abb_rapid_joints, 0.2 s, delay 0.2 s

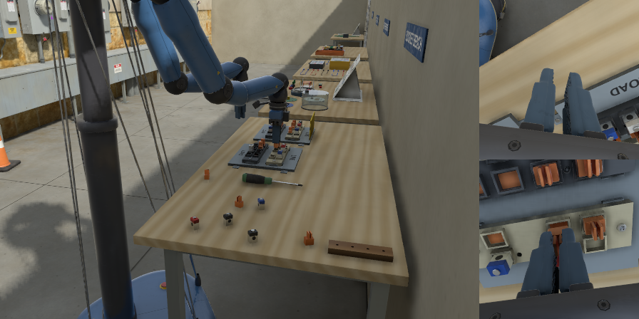R joints -28 27 67 0 -93 63, 537 22 72, 0 0 -100, 57 82 0, 9. L joints 16 13 91 0 -104 -91, 500 338 97, 0 1 -100, 97 26 0, 14. Torso joints 818. Base. Camera -138 -1402 564, 32 88 -34, 94 -34 0
T_ROB_R: MoveAbsJ [-27.6,26.7,66.5,-0.1,-93.2,62.5], vmax, fine, tool0;
T_ROB_R: g_MoveTo 9.0;
T_ROB_L: MoveAbsJ [16.1,13.5,90.7,-0.4,-104.0,-91.4], vmax, fine, tool0;
T_ROB_L: g_MoveTo 14.4;
Set_torso [818.4];
Set_base [0.0,0.0,0.0];

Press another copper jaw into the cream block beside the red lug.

T_ROB_R: MoveAbsJ [-27.5,26.7,65.9,-0.1,-92.6,62.5], vmax, fine, tool0;
T_ROB_R: g_MoveTo 0.0;
T_ROB_L: MoveAbsJ [16.1,13.4,90.8,-0.4,-104.1,-91.3], vmax, fine, tool0;
